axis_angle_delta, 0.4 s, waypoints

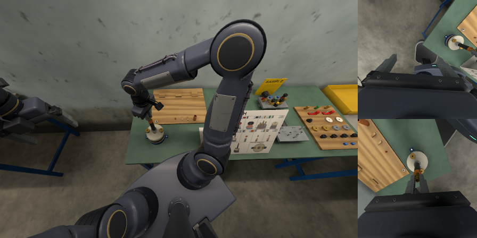R 377 -73 258, 0 0 -100, -58 82 0, 11. L 384 226 409, 0 0 -100, 0 -100 0, 110. Base. Head -32 59. Camera 30 -35 765, 44 -27 -86, -52 -85 0

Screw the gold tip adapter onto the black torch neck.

right position: 0.0 0.0 -0.5; gripper: 0.0
left position: 0.0 0.0 0.0; rotation: 0.28 -0.96 0.01 0.1
base: 0.0 0.0 0.0
head: 0.1 0.0
